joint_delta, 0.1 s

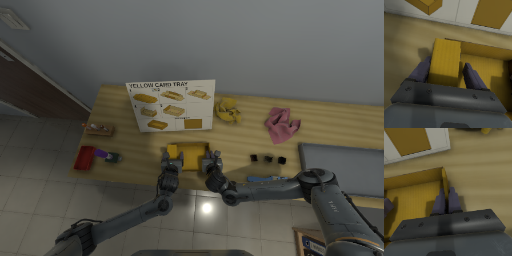R joints 38 31 -114 102 51 -66 -118, 384 -95 809, 70 2 -71, 2 -100 0, 10. L joints 0 25 -68 102 54 -48 -159, 378 97 812, 70 1 -71, 1 -100 0, 77. Torso joints 522. Base. Head 0 69. Camera 216 0 1629, 36 0 -93, 0 -100 0

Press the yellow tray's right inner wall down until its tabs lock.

R502496491493513503496497 B500500500
